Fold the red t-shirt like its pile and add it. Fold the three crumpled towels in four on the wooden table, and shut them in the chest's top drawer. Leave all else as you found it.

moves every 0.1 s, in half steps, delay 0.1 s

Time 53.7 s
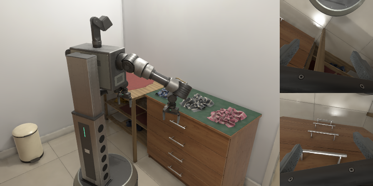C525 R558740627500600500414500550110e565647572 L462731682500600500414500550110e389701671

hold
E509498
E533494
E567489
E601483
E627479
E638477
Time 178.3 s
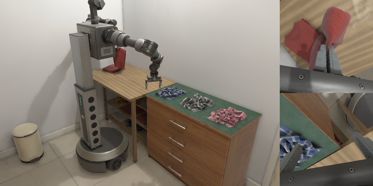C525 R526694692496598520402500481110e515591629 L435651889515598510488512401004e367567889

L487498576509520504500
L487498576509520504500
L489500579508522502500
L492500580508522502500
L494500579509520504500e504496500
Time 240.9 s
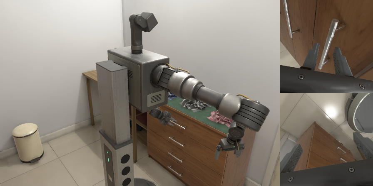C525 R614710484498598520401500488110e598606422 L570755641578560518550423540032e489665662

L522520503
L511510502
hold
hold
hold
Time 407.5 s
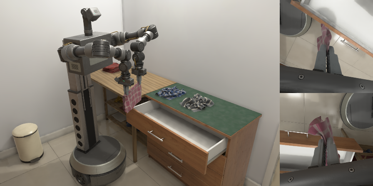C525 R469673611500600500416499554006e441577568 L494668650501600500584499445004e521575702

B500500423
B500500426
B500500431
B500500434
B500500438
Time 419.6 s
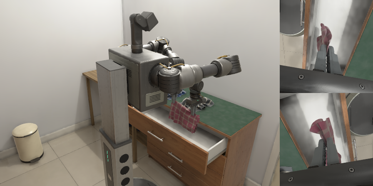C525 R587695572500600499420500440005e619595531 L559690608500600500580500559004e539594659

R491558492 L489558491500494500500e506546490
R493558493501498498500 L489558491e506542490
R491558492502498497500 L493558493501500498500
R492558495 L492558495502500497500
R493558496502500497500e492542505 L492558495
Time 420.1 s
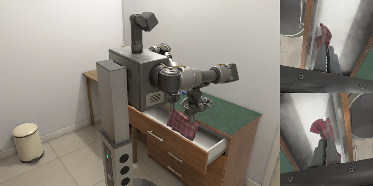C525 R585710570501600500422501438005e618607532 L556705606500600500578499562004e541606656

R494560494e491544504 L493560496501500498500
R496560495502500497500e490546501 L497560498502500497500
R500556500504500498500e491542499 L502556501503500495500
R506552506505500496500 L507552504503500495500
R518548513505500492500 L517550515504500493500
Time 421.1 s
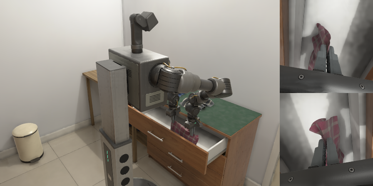C525 R590737575510599508422512438005e613629531 L562733610509599508578488561004e539627651

R533542527509498489500 L531546526508500486500
R533540527510500487500e485536493 L532544524510500487500e485542493
R529540525510500487500e484544488 L532544524509500489500e484544492
R528540522509502489500e483542489 L530546523509502489500e481546493
R526540519509502489500e482534498 L528548522509502489500e479544492
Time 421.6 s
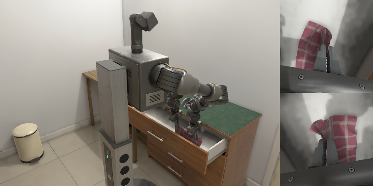C525 R598749581520597515424525440005e609639530 L570745617519597515576475560004e536636649

R523538519508502491500 L524548522506502490500
R517530515507500493500 L519538519505502492500
R513520510504500493500e487522494 L513526513504502493500
R506510501502502497500 L507512504
hold
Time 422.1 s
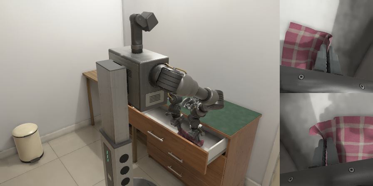C525 R604757586527594521426534442005e604646530 L576755622527594520575466557004e533645646

hold
hold
R499500502 L501500503
R502502501501500498500 L505504503501500498500
R503504502 L507506504502502497500
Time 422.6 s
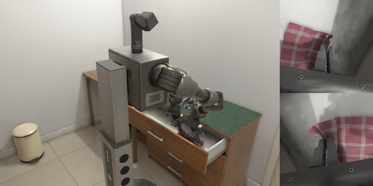C525 R604758586527594521425534443005e604647530 L576756622527594521575466557004e533645646

R503506502501502498500 L506506506505502496500e493512500
R502506504501502498500 L507506507505502496500e490514501
R502506504502502497500 L507508507503502495500e490514501
R505504503 L508508505503502495500e491510499
R505506503501502498500 L507508507
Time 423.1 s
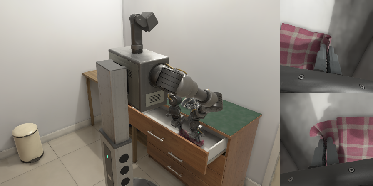C525 R605759586529593521425536444005e603648530 L578758623531592523574462555004e531648646

R505506503501502498500 L508506505503502495500
R502506504502502497500 L507506507503502495500
R502506504502502497500 L507506507503502495500
R503506502 L507508507
R503506502501502498500 L507508504503502495500e492514497
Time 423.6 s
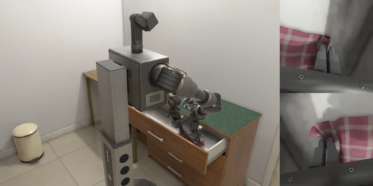C525 R606761587531592522425538446005e601650531 L580759625535591524574458553004e531649645

R503506502501502498500 L507508504505502496500e489516498
R503506502502502497500 L507508507505502496500e489514498
R505506503502502497500 L507506507503502495500
R505508503 L506508506
R503508502503502499500 L506510506502502497500
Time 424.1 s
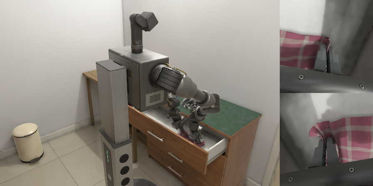C525 R607762588534591523425541447005e600651531 L582762627538589526573454550004e529652644

R503508502501504498500 L507508504502502497500
R503506502501504498500 L507508504503502495500
R502506504501502498500 L507508507e492512497
R502508504502502497500 L506510506502502497500e489514498
R503508502 L504510505502502497500e490512496
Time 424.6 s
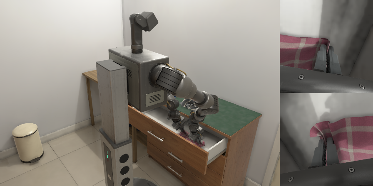C525 R608764589535591523424542450005e598653532 L584764628541587527572450548004e528654643

R503508502501502498500 L507510504502504497500e492512495
R503508502501502498500 L507510504502504497500e492512495
R503510502501502498500 L506510506502502497500e492512495
R503508502501502498500 L506510506502502497500e494512494
R503508502502502497500 L507510504504502498500e493510493
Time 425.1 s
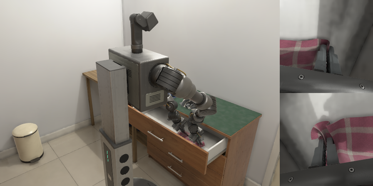C525 R609766589537590524424544452005e596655533 L586766629544585528572448546004e526657642

R500500500500500500500 L498498499500500500500e502498501
L496498500499498502500e503494502
hold
hold
hold
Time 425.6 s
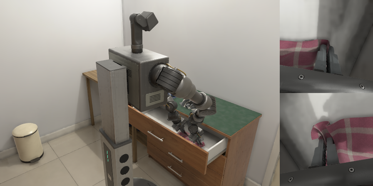C525 R609767589537590523424544452005e595655533 L586767629545585528572447545004e525657642

hold
R502500501501500498500
R505498503502500497500 L502496501504498498500
R508494505503498495500 L503494502505496496500
R510492506503496495500 L505492503504496493500
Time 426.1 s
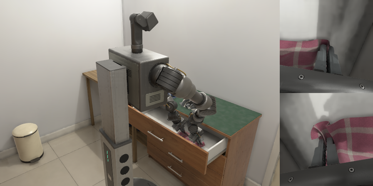C525 R609766590538589524425545452005e595655533 L586766629545584529571446545004e525657642

R510494506504496493500e504502490 L505492503504496493500
R512496507504498493500e500508488 L504496505504498493500
R510498506505498492500e499508490 L505498503503498495500
R513498510507498493500e496506495 L507500504503498495500
R509502508507498493500e493510496 L506502506
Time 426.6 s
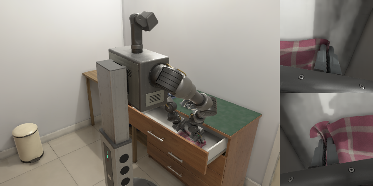C525 R612765592542586528429551452005e596656531 L587765630549581533567441545004e525658641

R509504508505500492500e489512498 L506504506502500497500
R507506507505500492500e488514500 L506504506502500497500
R507504507e491510499 L503502502502500497500
hold
hold
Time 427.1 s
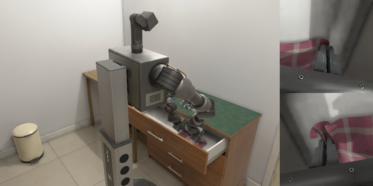C525 R614766594547582532432557454005e594658531 L588766632551579535565438545004e525659640

L500500500500500500510
R502500501501500498510 L502500501500500500504
R503498502501500498508 L502500501501500498505
R503498502502500497500 L503498502
R505496503503500495507 L503498502502500497510
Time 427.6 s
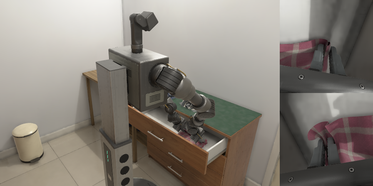C525 R615766594548581533433558454014e594659530 L589766632551578535565438544010e525659639

R505496503503500495500 L506496506503500495500e494506501
R506494506503500495511 L504496505505500496504e493506500
R506496506503500495500e499506494 L504496505
R504498505e499506494 L503498502501500498500
R504500500501500498500
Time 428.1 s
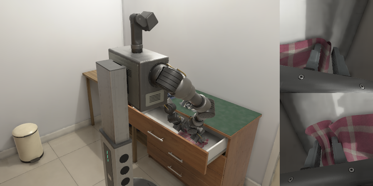C525 R616764595551578535435562456024e593659530 L590765632553576537563435543024e524660639

R502498501
hold
hold
hold
R498498499500500500507 L500498500500500500507
R493488496499500502500 L492486495
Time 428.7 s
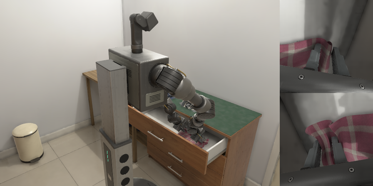C525 R616764595552578535436563456024e593659530 L590765633554576537563435543024e525660640

R487474490498500503513 L484472488498498503512
R478462482495498508500 L472460480492496509500
R473454476492496514500 L465454476489494514500
R470450472488492516500 L459450475486494519500e483480543
R470450469486490519500 L456450473484492523500e481488535
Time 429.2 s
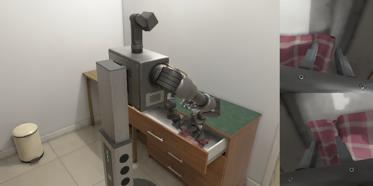C525 R612757592547582533433558453037e601654525 L585757629549580535565440547036e523656648

R471448468484492523500e539460479 L456448475481492526500e481492531
R471448468481496526500e532462487 L457448478479494527500e486494522
R474444470479498527500e526460495 L461446480479498527500
R476444471479500527500e521462504 L461446483479498527500
R480454476482500522500 L469454485482500524500
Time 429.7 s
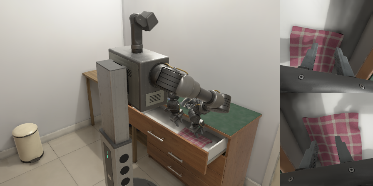C525 R605744584528593523427536442037e610644520 L574743623529593522573464558036e519653655

R487466483485500517500 L477466491488500519500
R494484491 L489482495
R498494499
hold
hold
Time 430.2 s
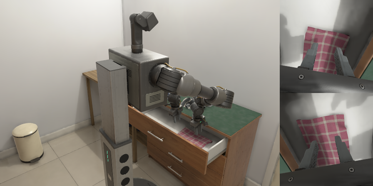C525 R602736580517598513423521439037e613639521 L569736621517598514576478561036e520650657

R497476498499494502500 L498476496498504503500
R493448496498488503500 L494448494497510505500e522452518
R492422495495484504500 L494422494497518505500e539414529
R491410492494480506500 L493412493496522507500e545392530
R493416493493478507500 L492418495495522508500e537400523
